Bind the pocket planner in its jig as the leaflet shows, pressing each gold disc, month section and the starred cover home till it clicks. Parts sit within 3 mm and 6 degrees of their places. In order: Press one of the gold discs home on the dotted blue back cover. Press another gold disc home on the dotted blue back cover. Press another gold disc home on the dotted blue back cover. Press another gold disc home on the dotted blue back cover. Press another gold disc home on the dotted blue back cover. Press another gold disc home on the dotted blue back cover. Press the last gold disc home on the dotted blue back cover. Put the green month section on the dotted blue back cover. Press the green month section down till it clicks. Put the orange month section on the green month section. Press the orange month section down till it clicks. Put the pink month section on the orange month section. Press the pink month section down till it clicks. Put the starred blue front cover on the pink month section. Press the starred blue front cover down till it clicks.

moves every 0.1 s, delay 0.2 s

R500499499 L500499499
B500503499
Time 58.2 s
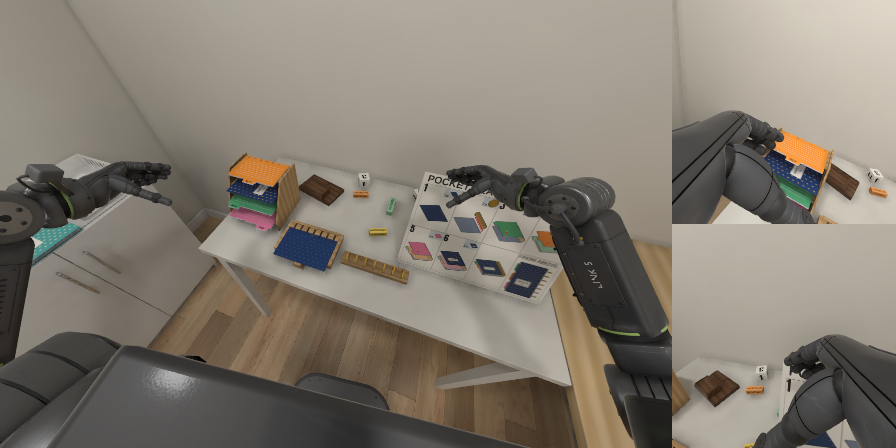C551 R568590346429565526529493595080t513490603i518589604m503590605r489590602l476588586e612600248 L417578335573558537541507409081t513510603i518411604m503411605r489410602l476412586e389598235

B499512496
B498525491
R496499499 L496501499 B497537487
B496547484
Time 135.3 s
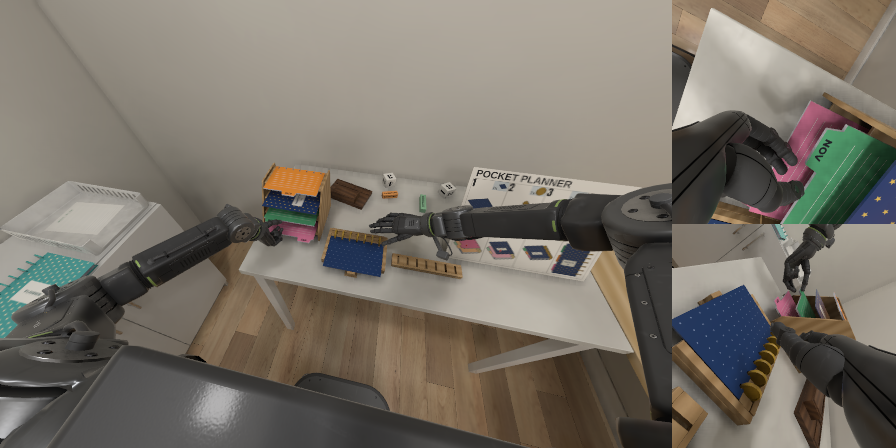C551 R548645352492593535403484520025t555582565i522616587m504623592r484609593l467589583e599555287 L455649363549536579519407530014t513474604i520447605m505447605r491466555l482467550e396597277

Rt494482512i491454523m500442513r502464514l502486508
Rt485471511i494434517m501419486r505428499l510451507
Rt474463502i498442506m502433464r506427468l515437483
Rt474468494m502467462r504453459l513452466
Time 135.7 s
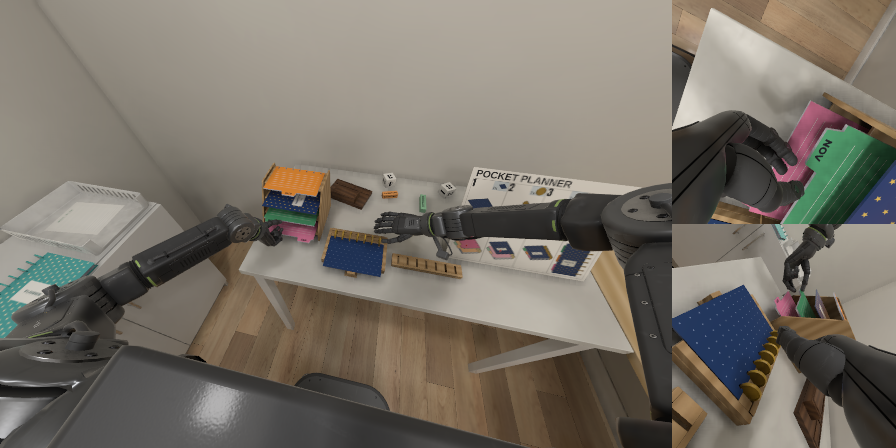C551 R548645352492593535403484520010t549579569i517600599m503603603r486606594l465595579e599555287 L455649363549536579519407530014t513474604i520447605m505447605r491466555l482467550e396597277

Rt483479494l508480470
Ri500498499m500498494l503497487
Rm500500496r500500495l501500495
Rt498499498r500500496 L502500502
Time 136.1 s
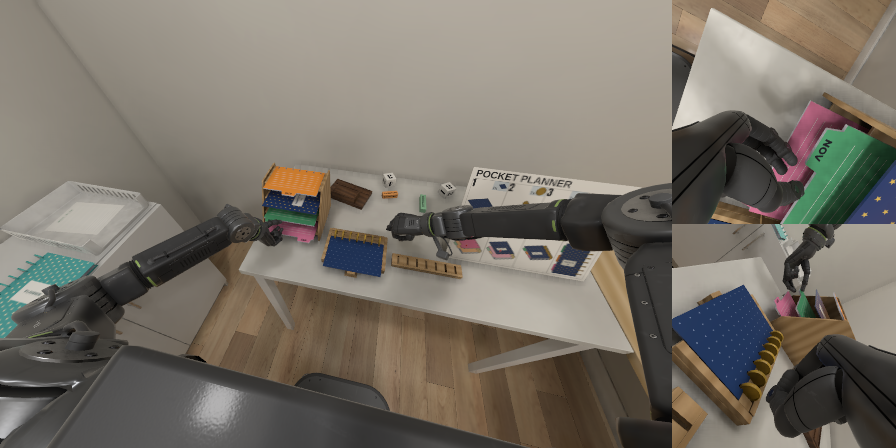C551 R548645352492593535403484520000t523539571i515540605m505536566r492533561l481532554e599555287 L455649363549536579519407530014t513474604i520447605m505447605r491466555l482467550e396597277

Rt499499499r500501496 L504500508
Rt499500499i500501500m500500499l500500499 L507501513e510502513
Rt499501498i500501500 L508500515e511500516
Ri500501500 L508500515e511500516
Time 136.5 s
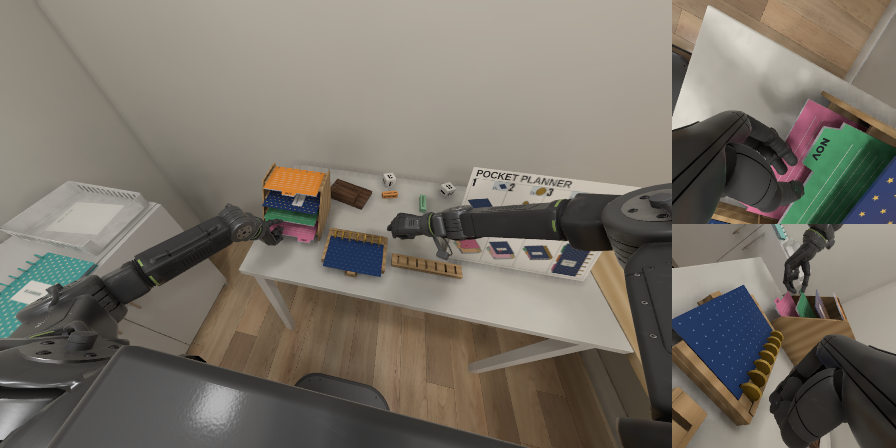C551 R548645352492593535403484520000t519536569i515539604m505537563r492534556l481533551e599555287 L455649365549536579519407530014t513474604i520447605m505447605r491466555l482467550e397597277

Ri500501500 L508499514
Rt499501499i500501500 L506499511
Ri500501500
L502499502
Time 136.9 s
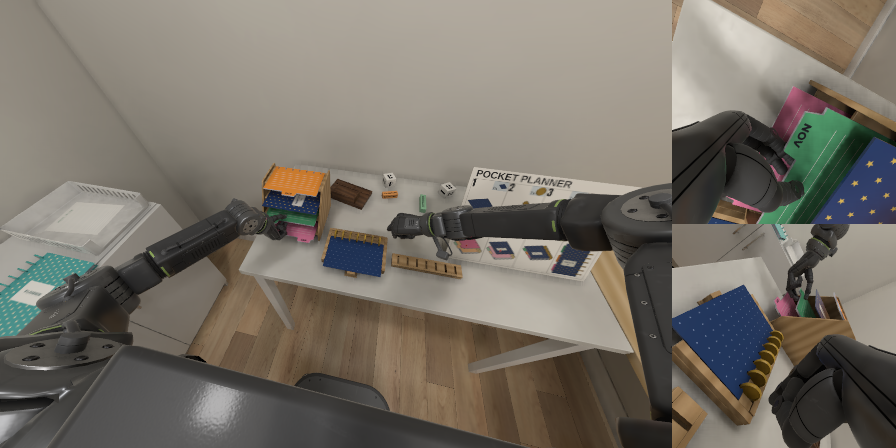C551 R548645352492593535403484520000t519536568i515538604m505536563r492534555l481532551e599555287 L458649370549536579519407530014t513474604i520447605m505447605r491466555l482467550e400597282

Ri500501500 L501499500
hold
Ri500501500
Lt500497500i500503500m500503500
Lt500495500i500505500m500505500
Ri500501500 Lt500495500i500505500m500505500
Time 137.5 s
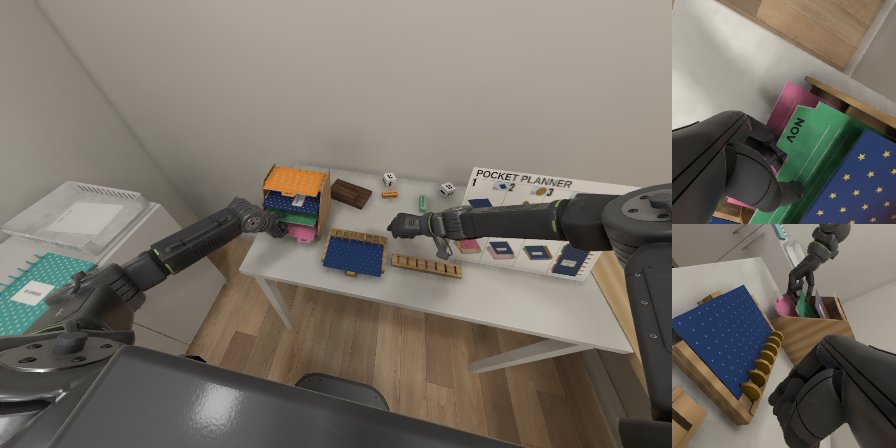C551 R548645352492593535403484520000t518536568i515537603m505536563r492534555l481532550e599555287 L458649371549536579519407530014t513474604i520447605m505447605r491466555l482467550e401598283

L500499499t500495500i500505500m500505500
Lt500495500i500505500m500505500
Lt500495500i500506500m500506500
Lt500496499i499502499m500502499
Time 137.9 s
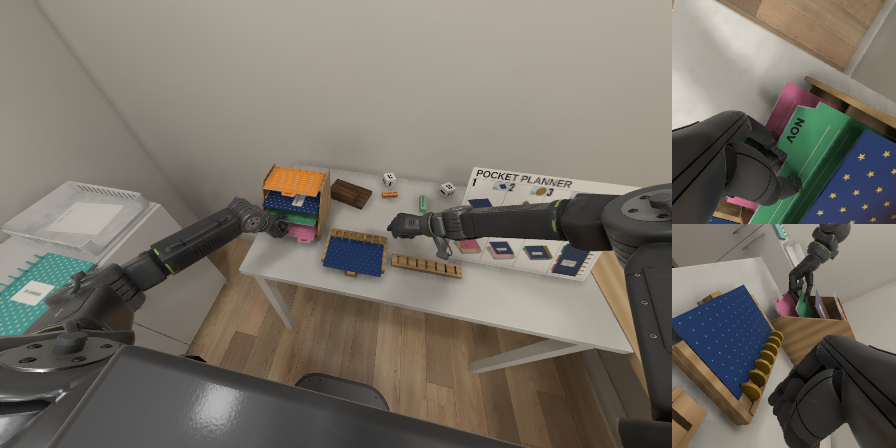C551 R548645352492593535403484520000t518536568i515537603m505536563r492534555l481532550e599555287 L458649371549536579519407530003t513469605i520453606m505453606r491466555l482467550e401598283

Lt501488495i498505497m500504496r500500498l501500498
L500499498501500499500t502480491i497509495m499506495
L499496492504500496500t503479490i498509495m499507496r500500497e491494494
L496492483508500492500t503480492i498510496m499510496l501500498e480488486
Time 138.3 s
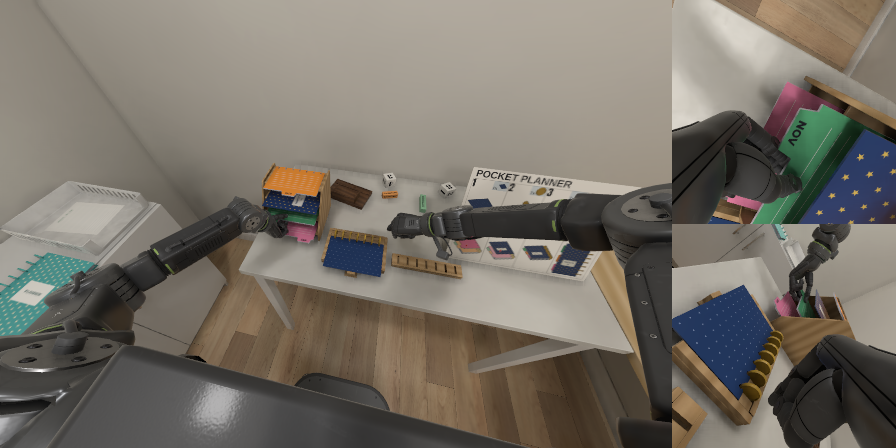C551 R548645352492593535403484520000t518536568i515537603m505536563r492534555l481532550e599555287 L458649371549536579519407530001t513468605i519455606m506455605r491466554l482467549e401598283

L493489468512499488500t502482493r500500498e469483472
L489488453514499485500i498511496r500500498l500500498e464481460
L488488439513499487500t502481492r500500498l500500498e463478451
L490488432511500489500e467477450
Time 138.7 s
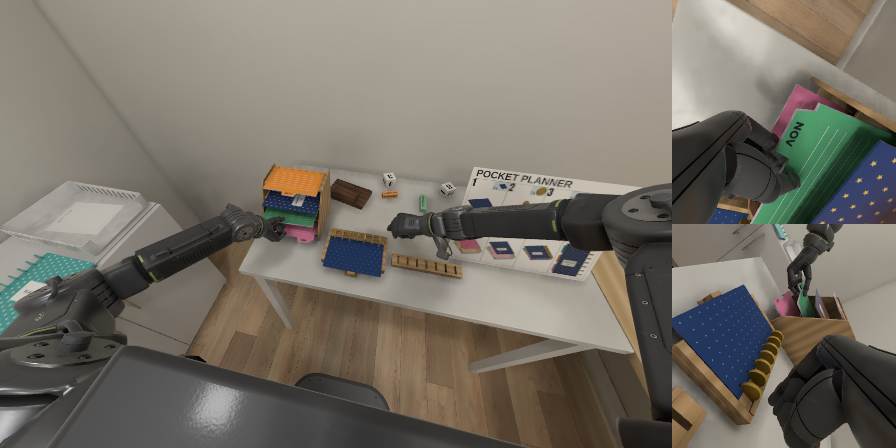C551 R548645351492593535403484520000t518536568i515537603m505536563r492534555l481532550e599555286 L457647366551524583511403522000t513467604i519455606m506455605r491466552l483467547e396595279

L505491433i499509496m499508496r500500498l500500498e479489457
L524495441e494507466
L545501455500501499500e512531478
L559505468498500500500t502480491i498508497r500499498l500499499
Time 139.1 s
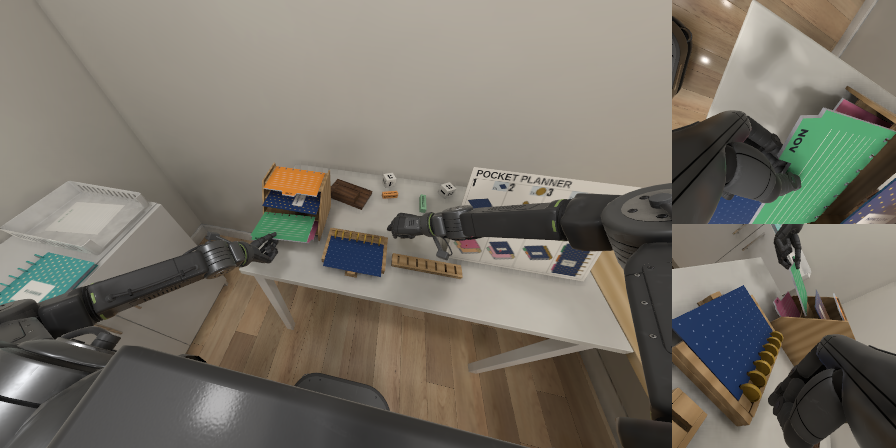C551 R548645352492593535403484520000t518536568i515537603m505536563r492534555l481532550e599555287 L455643346552510585500401512000t513467605i520456605m506456605r492466550l482467545e386588264

L568509476497500500500
L572509479497500500500
L574510480497501500500e556556502
L574510482497501500500e560551502
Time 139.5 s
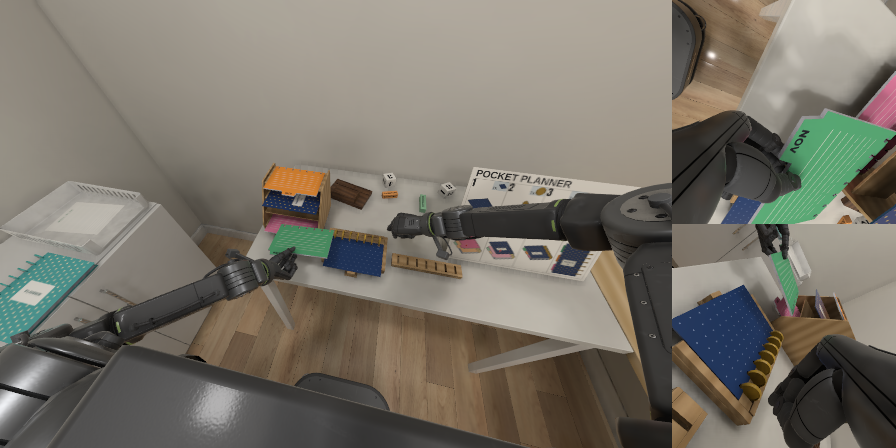C551 R548645352492593535403484520000t518536568i515537603m505536563r492534555l481532550e599555287 L473645336552511585500401514000t513467605i520456605m505456605r492466548l482466544e391600259

L571511485e562545503
L567512489498500501500e561537505
L556512494e552528505
L543510497
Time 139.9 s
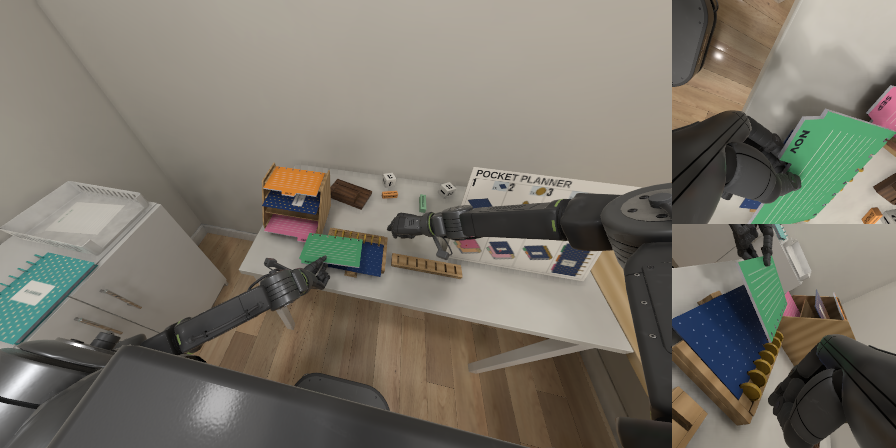C551 R548645352492593535403484520000t518536568i515537603m505536563r492534555l481532550e599555287 L493649331553514584500401516000t513467605i520456605m505456605r492466548l482466543e409617259

L526507498
hold
hold
hold
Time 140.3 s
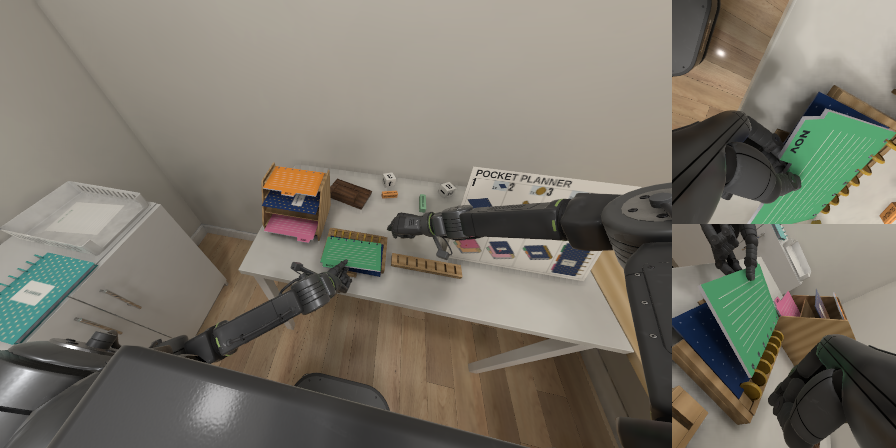C551 R548645352492593535403484520000t518536568i515537603m505536563r492534555l481532550e598555287 L509652330552515584501401517000t513467605i520456605m505456605r492466548l482466543e423625260

L500499499
hold
R495500500 L500501502497502501500
R487502501 L500505507492504503500
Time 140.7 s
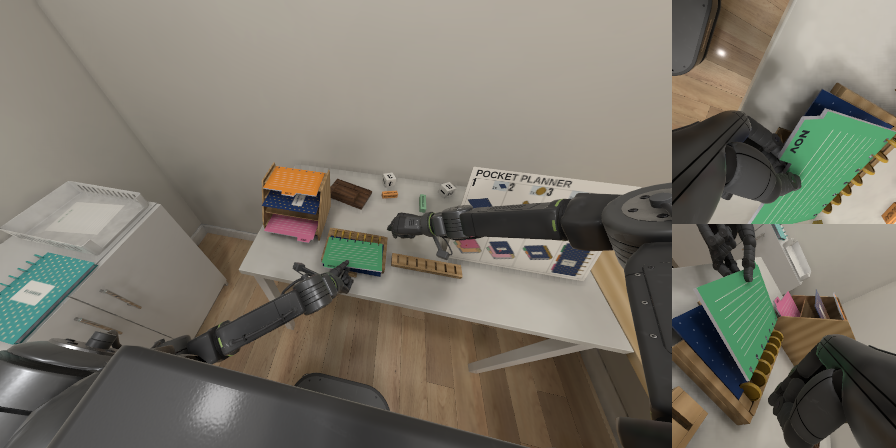C551 R548645352492593535403484520000t518536568i515537603m505536563r492534555l481532550e599555287 L509653330552515584501402517000t513467605i520456605m505456605r492466548l482466543e425625261

R474504503 L500507510491505504500
R461506505 L501506511493504503500
R451508507501500500500 L501504509t502479491m499507497r500499499l500499499
R444509507 L501502508
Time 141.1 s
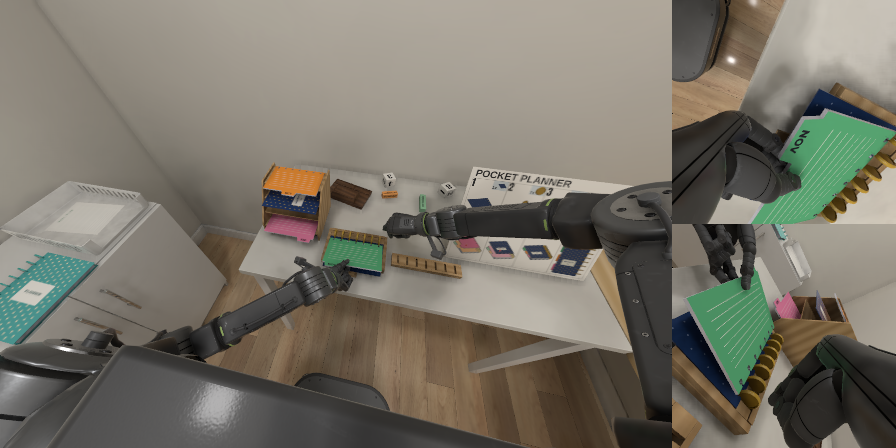C551 R543646353492593535403484520000t518536568i515537603m505536563r492534555l481532550e597556288 L509654332555523581504403524000t513467605i520456605m505456605r492466548l482466543e424624265

R443512507502500499500 L501501507
R448517507 L502500507
R457521505 L502500506
R470522503
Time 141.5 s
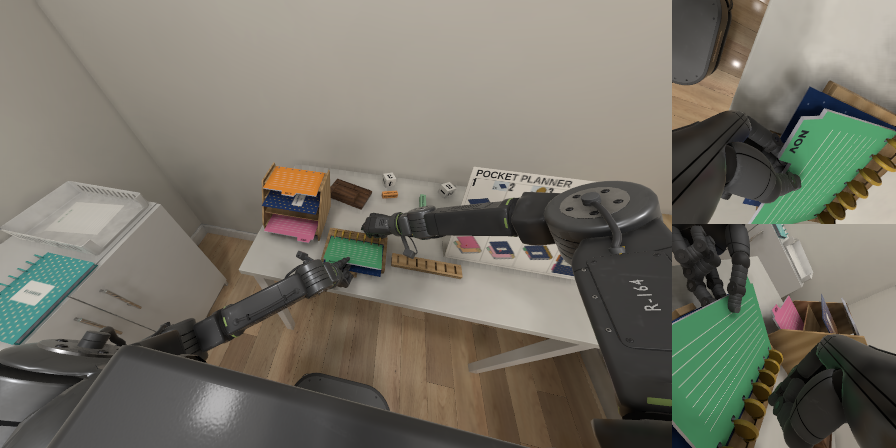C551 R526649355493593535403485520000t518536568i516537603m505536563r492534555l481532550e587560293 L510656335556525579505404526000t513467605i520456605m505456605r492465547l481465543e426623268

R482517502
R491510500
hold
hold
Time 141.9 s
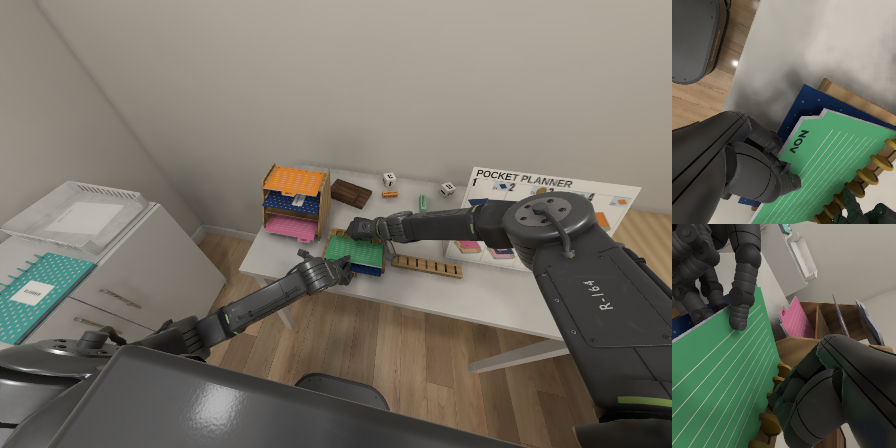C551 R517656357493593536403485520000t518536568i515537603m505536563r492534555l481532550e578567296 L511656336556525579505404526000t513467605i520456605m505456605r492465547l481465543e427623269

hold
hold
R501504500 Lt501489496i499505498m500504498
R501507500 L500498500t501500500i500501500m500501500
R501508500 L500497500499500500500t500501500i500499500m500499500
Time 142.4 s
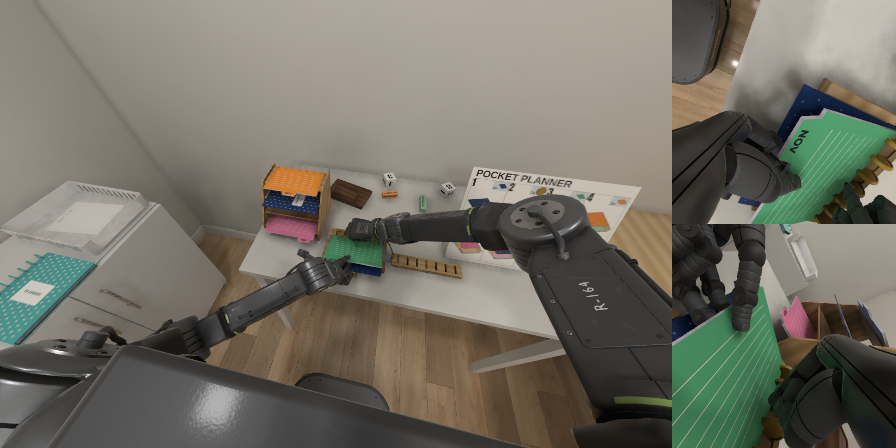C551 R516657357493593536403485520000t518536568i516537603m505536563r492534555l481532550e577569296 L511656336556525579505404526000t513467605i520456605m505456605r492465547l481465543e426623269

R501506500 L500497499498500501500t500501500i500498500m500498500
R500504500 L500498496497500501500t500501500i500497500m500497500
R500503499 L499499493497500501500t500502500i500497500m500497500
R500503499i499502501 L498501489496500501500t500504499i500494499m500494499r500500502l500501503
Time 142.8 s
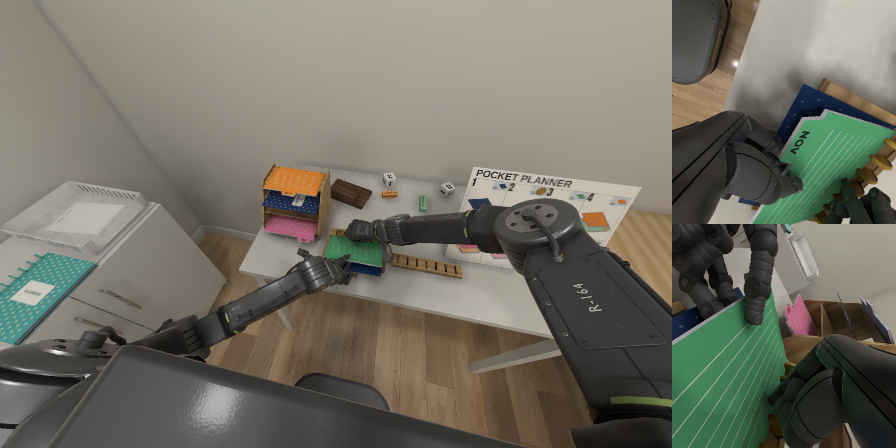C551 R516659357493593536403485520000t518536568i516537603m505536563r492534555l481532550e577571296 L510655336556525579506404527003t513470605i521454606m505454605r492465547l481465543e426623269

R500504498500501500500 L497502487495500501500i499494499m500494499r500501503
R500505499i499503501 L495502483494500501500i499495499r500501506l501502505e497501493
R500506499i499504501 L492501480494500501500l500500503
L483495479m500501500
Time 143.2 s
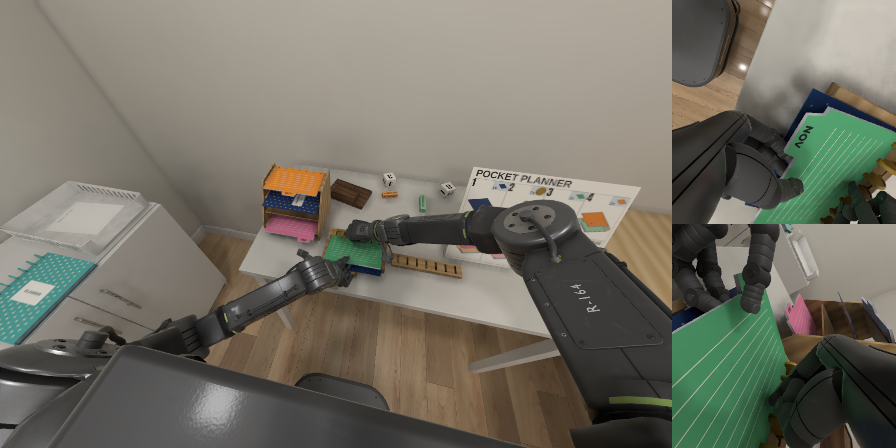C551 R516659357493593536403485520000t518536568i515537603m505536563r492534555l481532550e576571296 L510656334555529578507405531012t513472604i521448605m505447605r492465549l481466545e426623269

R500501499i499504501 L473488482498500501500i500502500r500500502l500500501
R500492499 L461478495500500502500i500503500m500502500r500500502l500500501
R501480499 L453470511501499503500r500500502l501501502
R509468498 L447464524502499504500e455464520
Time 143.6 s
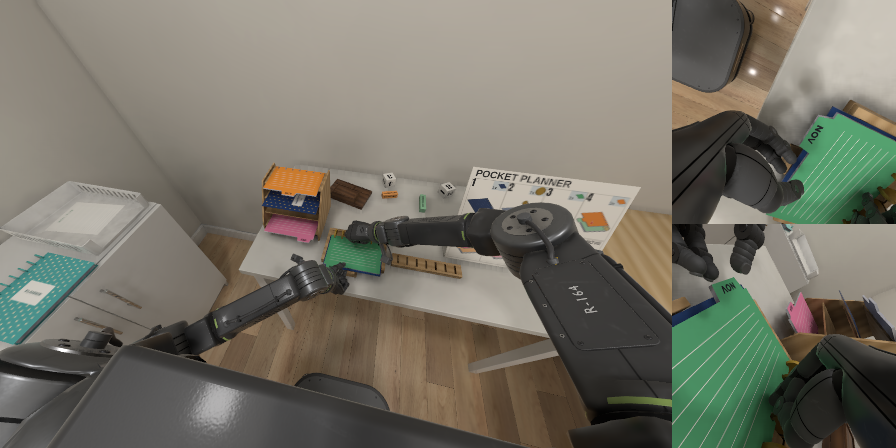C551 R516660357493593536403485521000t518536568i515537604m505536563r492534555l481532550e576573296 L505655328555534576507407536015t513473604i520445605m505447605r492466553l481466548e421622266

R520463495i500502501 L445461529502499505500e455458523
R539469492e529467494 L445460531503500505500
R555477489499499501500e535471488 L446460532503500505500
R565485488 L446461533503500504500
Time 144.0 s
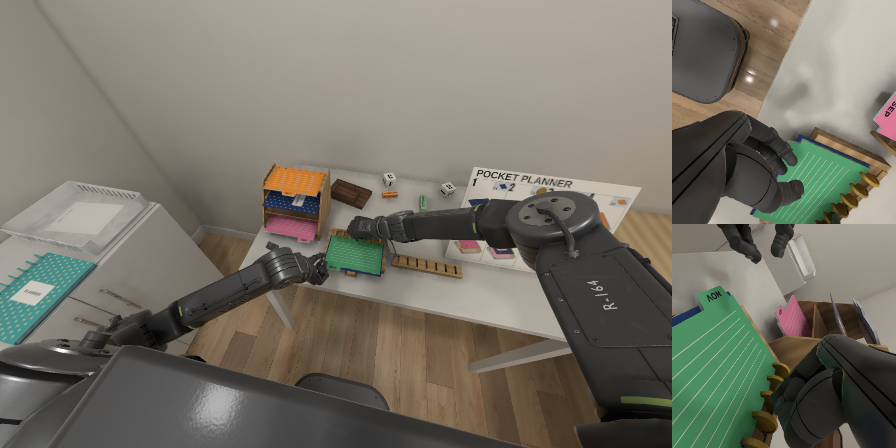C551 R519653357493593537403485521000t518537568i515539604m505536563r492534555l481532550e580566295 L490645332553535577511407535013t513473604i520448605m505448605r492466555l482467549e408612270

R566488487 L448462536503499504500
R557492489 L451466542502499504500
R545494491499500500500 L456471550502499504500
R528496494 L465480557
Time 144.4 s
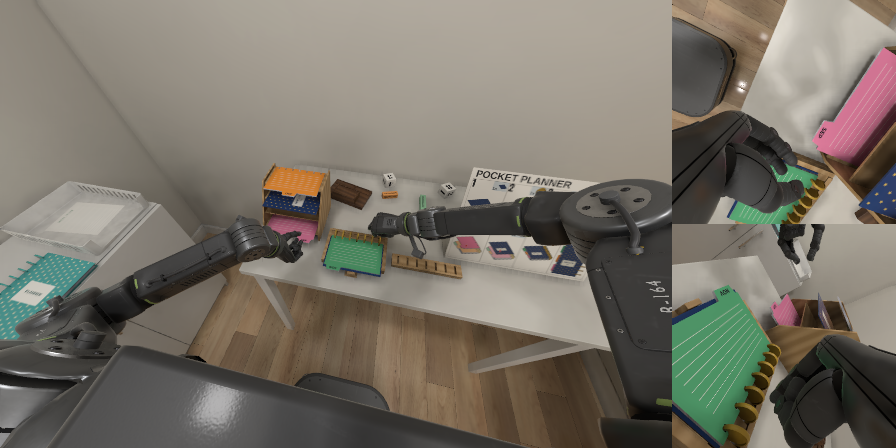C551 R536647354492593536403484520000t518537568i515540605m505536563r492534555l481532550e592558291 L472634343551535578515407532013t513473604i520448605m505448605r492466555l482467549e395598274

R515498497499500500500 L475488560e510493526
L485494553501500501500e515499527
L492498542e516502523
L497500525e512503515
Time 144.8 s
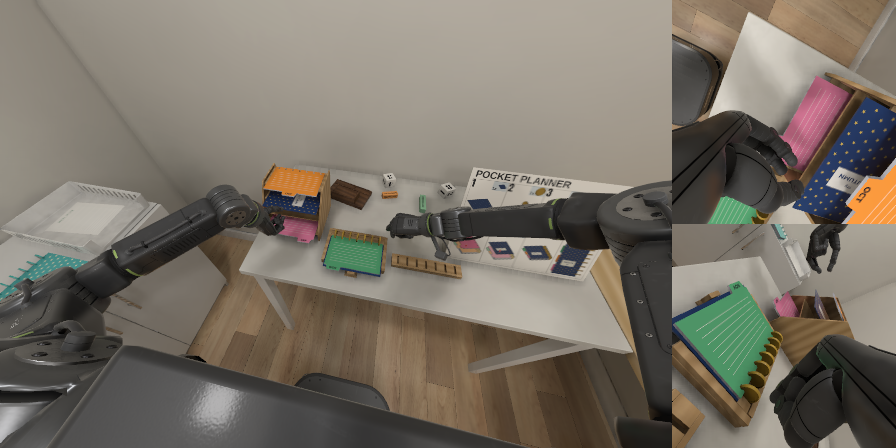C551 R547645352492593536403484520000t518537568i515541605m505536563r492534555l481532550e598555287 L460626360550536579518407531013t513473604i520448605m505448605r492466555l482467549e393591279

hold
R500499498 L501500503
hold
hold
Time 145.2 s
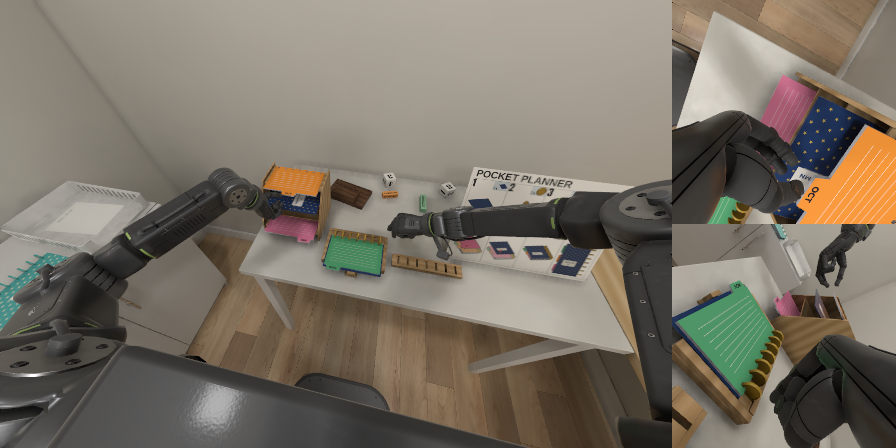C551 R548645352492593535403484520000t518537568i515541605m505536563r492534555l481532550e598554287 L458626371550536579519407531013t513473604i520448605m505448605r492466555l482467549e397591284

hold
hold
L503501504
L506502510
L508502515
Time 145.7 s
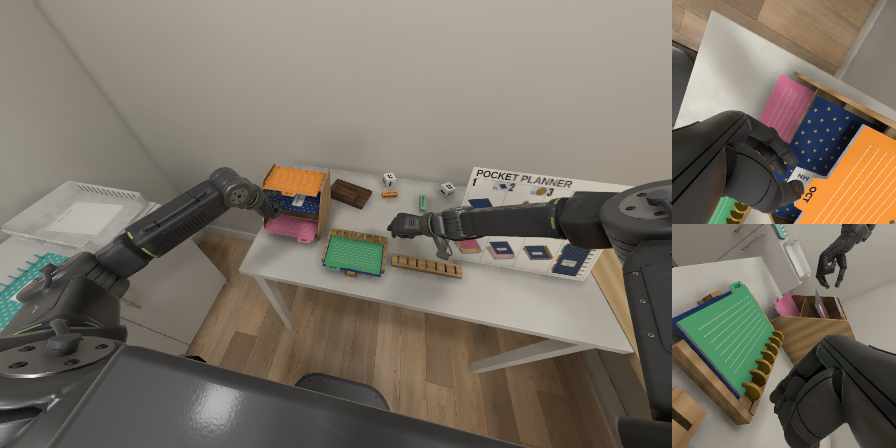C551 R548645352492593535403484520000t518537568i515541605m505536563r492534555l481532550e598554287 L458626371550536579519407531013t513473604i520448605m505448605r492466555l482467549e397591285

L509501517e515502516
L509500516e513498516
L507499514e511496515
L505499509e508497511
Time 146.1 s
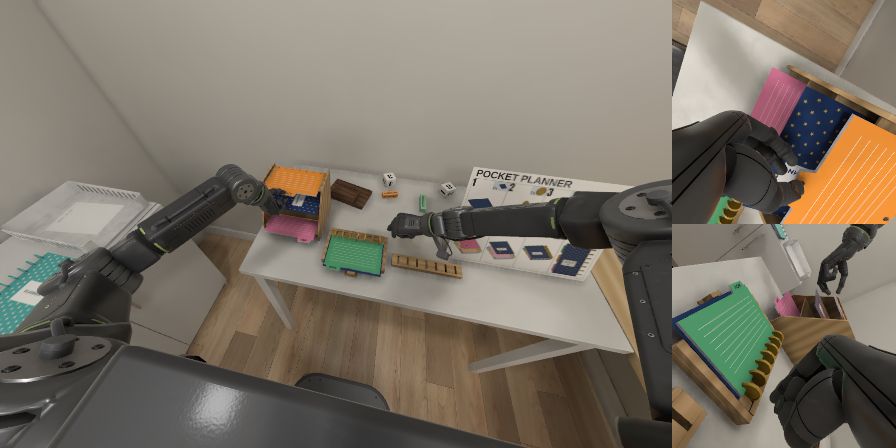C551 R548645352492593535403484521000t518537568i515541605m505536563r492534555l481532550e598554287 L460627376550536579519407531013t513473604i520448605m505448605r492466555l482467549e401593288

hold
hold
hold
hold
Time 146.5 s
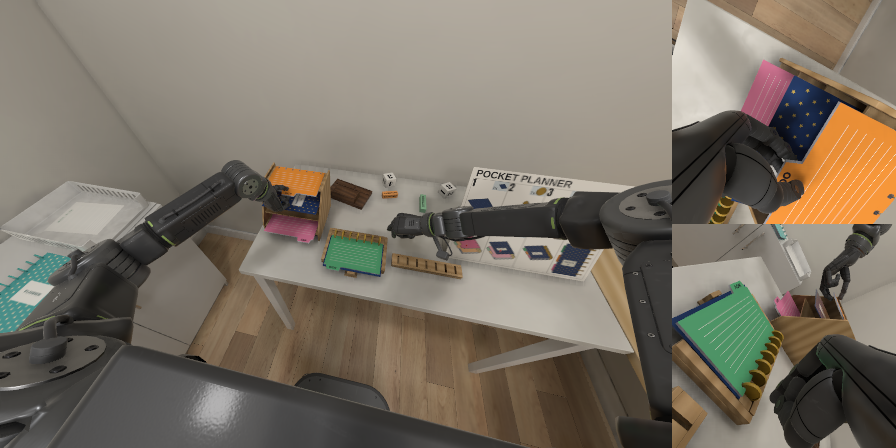C551 R548645352492593535403484520000t518537568i515541605m505536563r492534555l481532550e598554287 L462627379550536579519407531013t513473604i520448605m505448605r492466555l482467549e403591291

Lt500497500i500503500m500504500
hold
Li500504500m500504500
Lt499497500i500504500m500504500
Li500504500m500504500
Lt500497500i500504500m500505500
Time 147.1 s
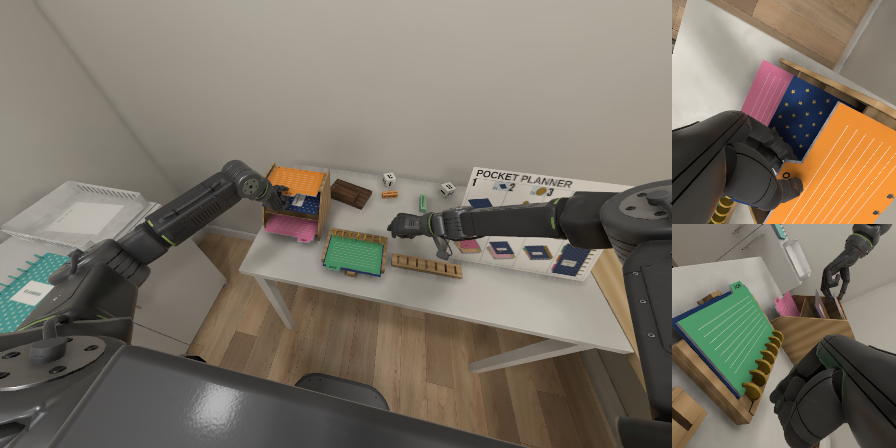C551 R548645352492593535403484520000t518537568i515541605m505536563r492534555l481532550e598554287 L462627380550536579519407531007t513471604i520451605m505451605r492466555l482467549e403591291

Lt500497500i500504500m500501500
L500498498501499500500t500501500i500504500
L499496492504499496500t501493498i499502499m500503498
L497492484508499492500t502486495i498505497m499507496r500500497l500500498
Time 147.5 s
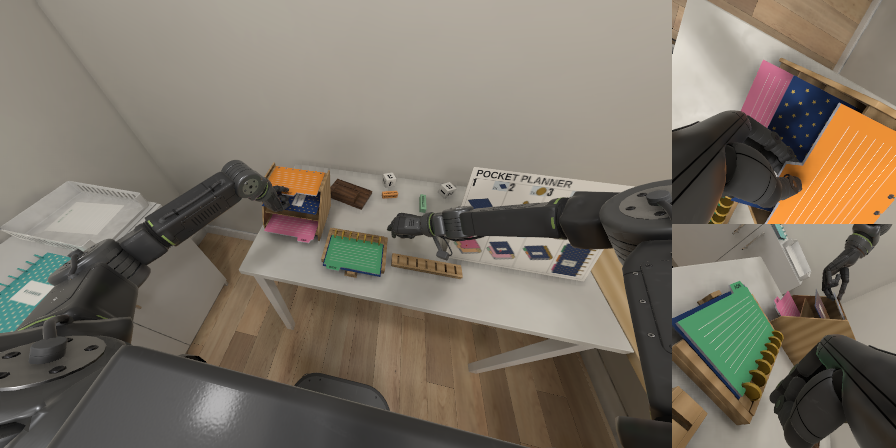C551 R548645352492593535403484520000t518537568i515541605m505536563r492534555l481532550e598554287 L462627379550536579519407531003t513470604i520454605m505455606r492466555l482467549e403591291

L493490469512499488500t502480492i498507496m499509495
L490488455514499486500t502482492i498508496l501500498
L487488442513499487500t502483493m500509496r500500498l501499498
L489489434511500490500i498508497r500500498
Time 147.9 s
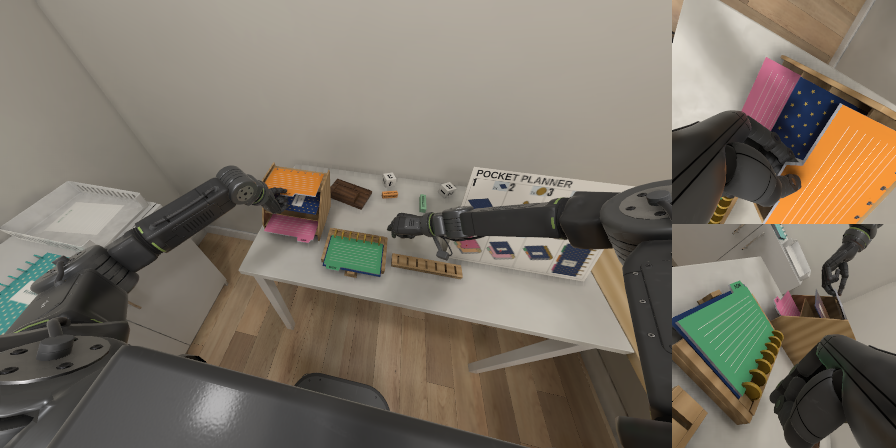C551 R548645351492593535403484520000t518537568i515541605m505536563r492534555l481532550e598554287 L461625376550527582512404524000t513467604i520455605m505455605r492466553l482467548e398591286

L499495432507501493500r500500498l500500498
L513503435r500500498l500500498
L531515445e501517481
L545525456499501499500t501482492m499507497r500500498l500500498e517546488
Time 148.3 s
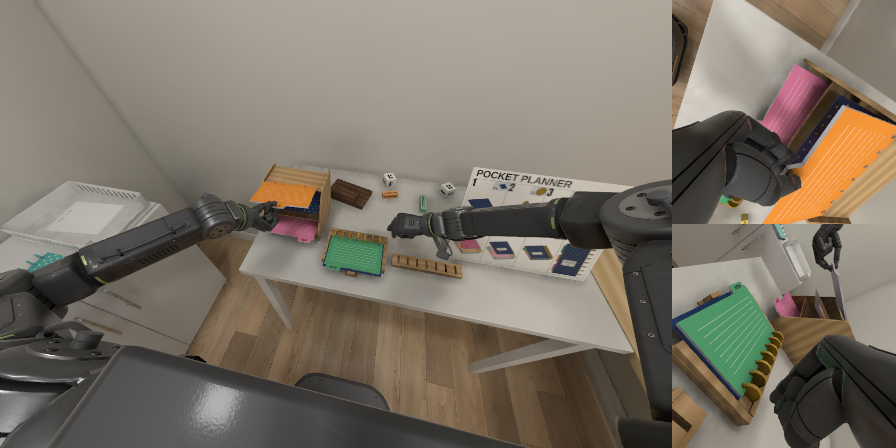C551 R548645352492593535403484520000t518537568i515541605m505536563r492534555l481532550e598555287 L457621358551510585501401512000t513468604i520456605m506456604r492466551l483466546e385582271

L553531464498500500500
L556533467497500500500
L558534468497500501500r500499499l500499499
L558534468
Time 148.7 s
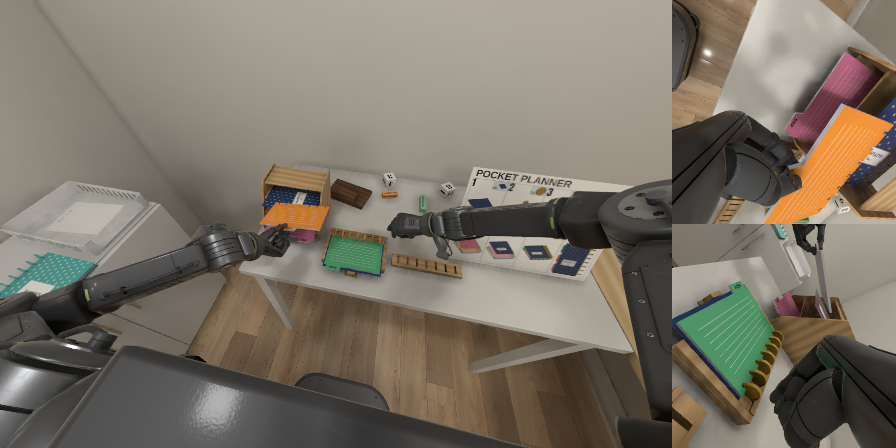C551 R548645352492593535403484520000t518537568i515541605m505536563r492534555l481532550e598554287 L468628342552510585499401512000t513468604i520456605m506457604r492466549l482466544e387591266

L558534468497500501500e551553489
L558533470e553548488
L559531475498500500500t500482492r499499499l500499500e555542490
L557527482498501500500e554535494
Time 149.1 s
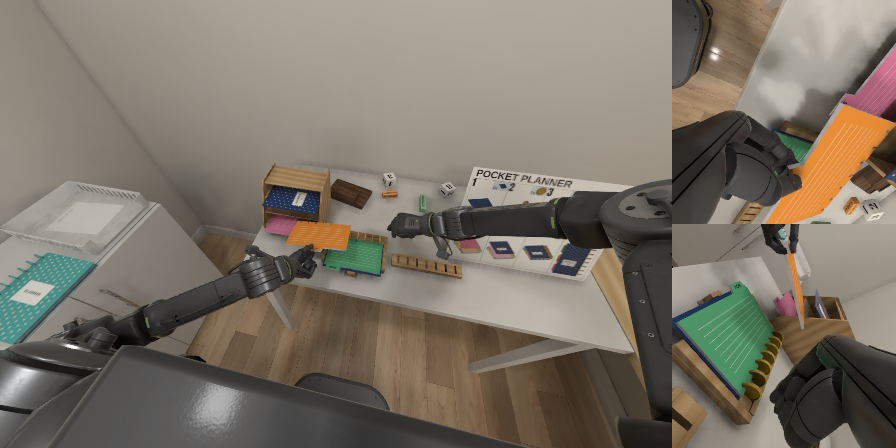C551 R548645352492593535403484521000t518537568i515541605m505536563r492534555l481532550e598554287 L486639333552513584500401515000t513468604i520456605m507457605r492465548l482465543e401609264

L550521489
L539515495
L524509498
hold
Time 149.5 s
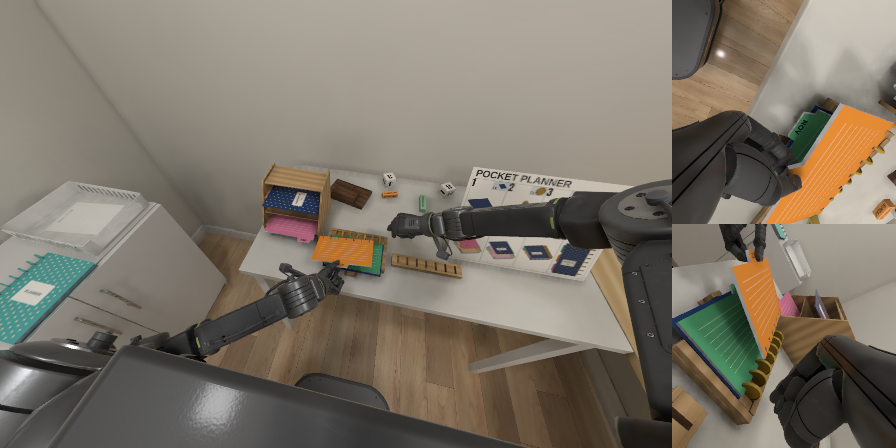C551 R548645352492593535403484520000t518537568i515541605m505536563r492534555l481532550e598555288 L502648327552514584500401517000t513468604i520456605m507457605r491464547l482465543e418622261

hold
hold
hold
R491500500 L500503501501501502500
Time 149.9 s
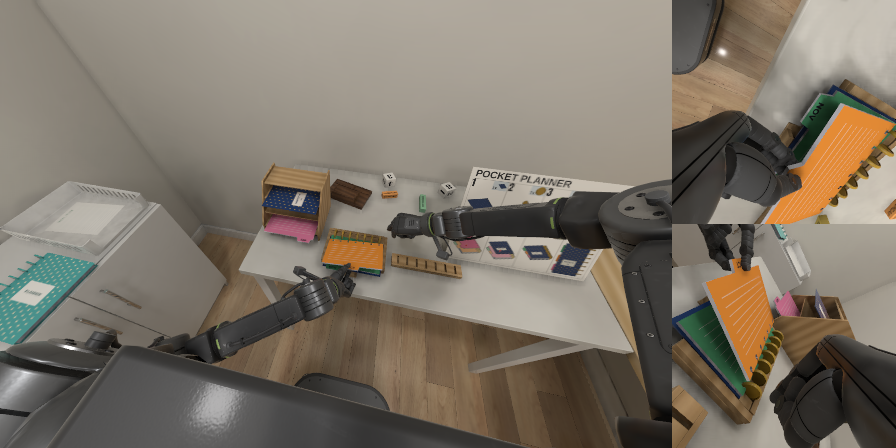C551 R548645352492593535403484520000t518537568i515541605m505536563r492534555l481532550e598555287 L510651326553515584500402517000t513468604i520456605m507457605r491464547l482465543e423624261

R481502502 L500506503502502504500
R466504504 L499508504503503506500
R455506506501500500500 L499508505503503506500
R446507507 L499507505
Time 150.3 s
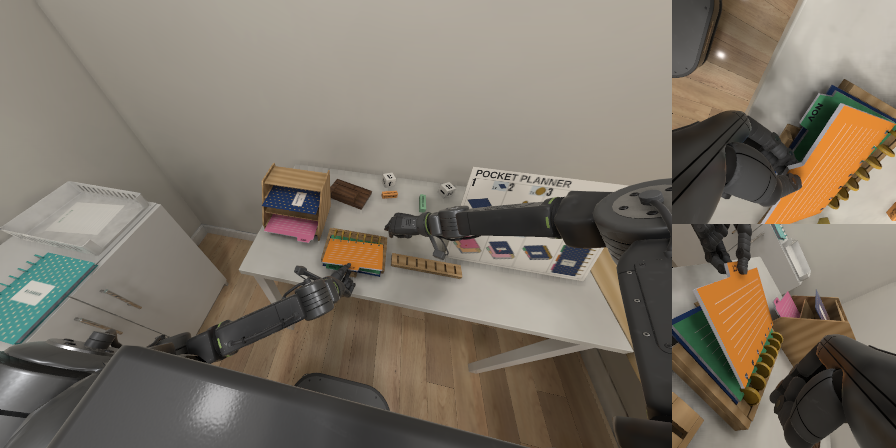C551 R545646352492593535403484521000t518537568i515541605m505536563r492534555l481532550e597555288 L510652327553515583503401516000t513468604i520456605m507457605r491464547l482465543e424624262

R442508508 L500505506
R445512507501500500500 L501503507
R452517507 L502502507
R464520505 L502500507
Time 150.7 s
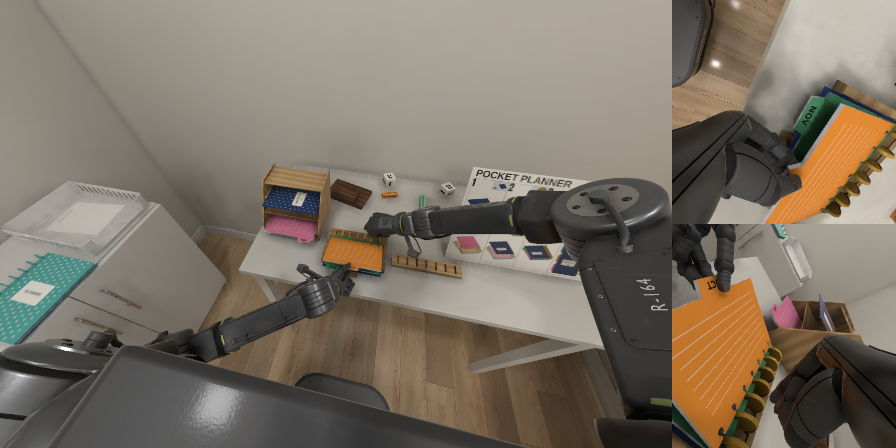C551 R529648355492593536403484520000t518537568i515541605m505536563r492534555l481532550e588559293 L511654329554516582508401514000t513468604i520456605m507457605r491464547l482465543e424624264

R476520503 L503500507i499506497
R487513501
hold
hold
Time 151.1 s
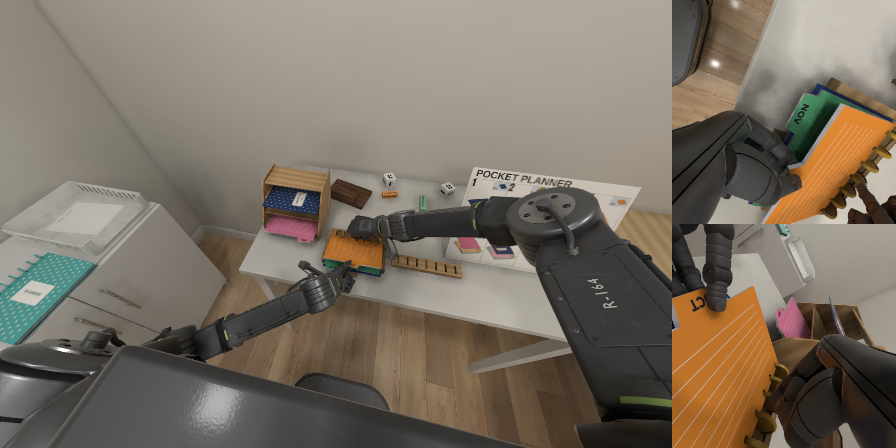C551 R518654357492593536403484520000t518537568i515541605m505536563r492534555l481532550e579566296 L511655331554516582508401514000t513468604i520456605m507457605r491464547l482465543e426624265

R500500499 L500499499
hold
hold
R500504499 Lt499491497i499503499m499504498
R500508499 L500498499t500499500i500501500m500501500
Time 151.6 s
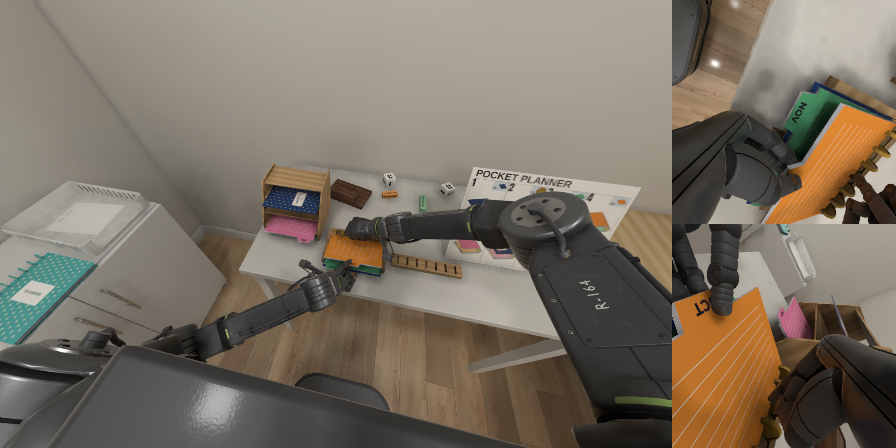C551 R516656357492593536403484520000t518537568i515541605m505536563r492534555l481532550e577568296 L512655332554516582508401514000t513468604i520456604m507457605r491464547l482465543e426624266

R500509499501501499500 L500497499499500501500t500501500i500499500m500499500
R500507499 L500497499498500501500t500501500i500498500m500498500
L499498496497500501500t500501500i500497500m500497500
R501503499500500500500 L498500493497500501500t500502500i500497500m500497500
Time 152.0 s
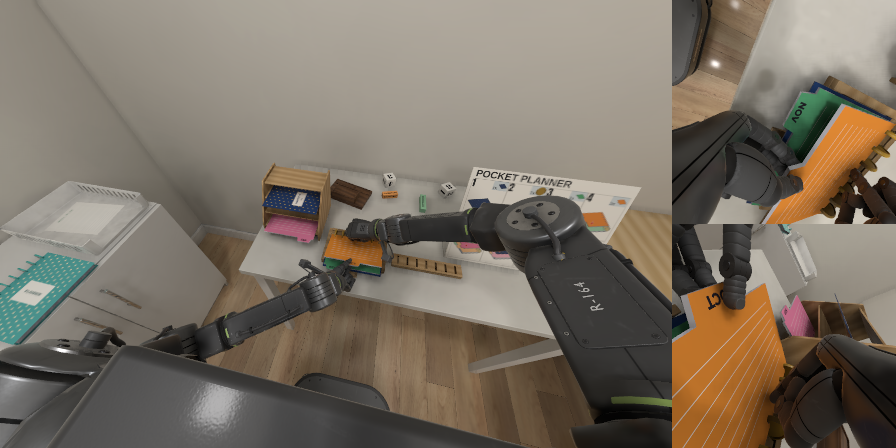C551 R516658357492593536403484520000t518537568i515541605m505536563r492534555l481532550e577570296 L511655332554516582508401514002t514470605i520455605m507456605r491464547l482465543e426624266

R501503500 L498502490496500501500t500503500i500496500m501496500
R501504500 L497503487495500501500m500497499
R501505500 L495502483494500501500i500498500m500498499
R500506499i499499500 L492501480494500501500i500499499
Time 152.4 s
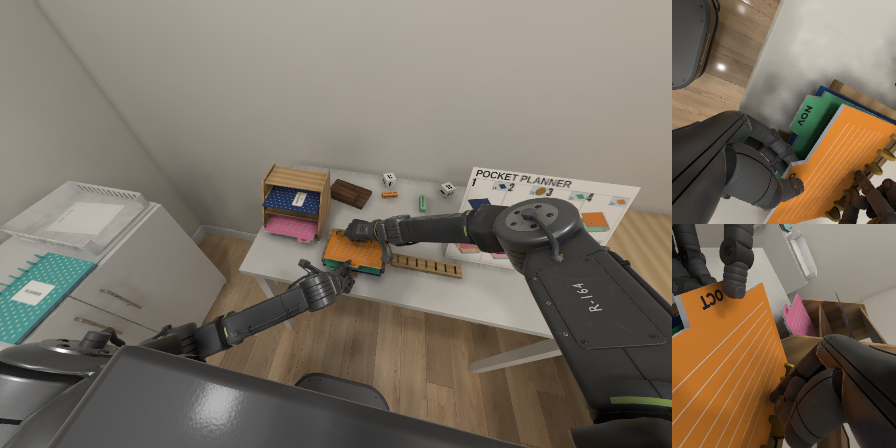C551 R516658357493593537403484521000t518537568i515541605m505536563r492534555l481532550e577570296 L511655330554520582509402518009t513472605i521450605m507451605r491464547l482465543e425624267

L483497479496500501500m500501500
R500503499 L471494482i500502499m500500501r500500501l500500501e473491488
R500493499 L457495496498500502500i500501501m499498501l500502502e463484493
R502482499 L446498513498499503500t499500500i500500501r500502505l501503503
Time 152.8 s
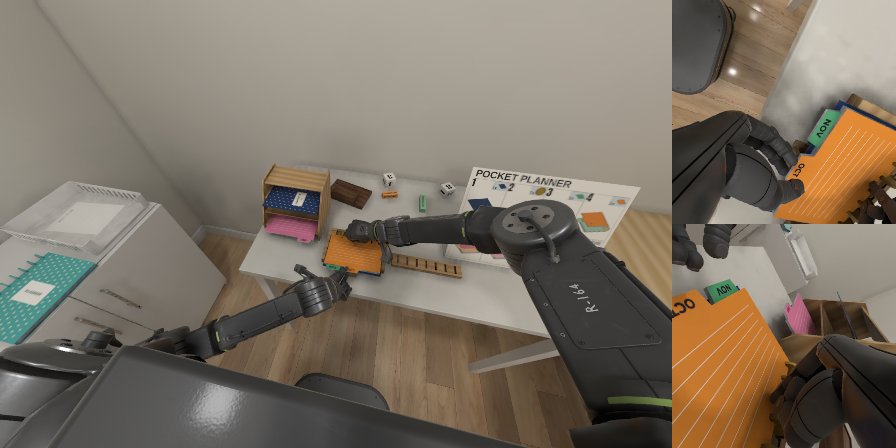C551 R516659358493593537403484521000t518537568i514540604m505536563r492534555l481532550e576571296 L509655325554525580510403524011t513473604i521448604m507450604r491464547l482465543e423623265

R511471497 L439501527498499503500i499500501r500501503l500501503
R523466495 L436502533498499504500t499501500l500500502
R542471491 L435502534498499504500m499500500r500500502l500500501
R556478489499500501500 L435502534498499504500l501500501
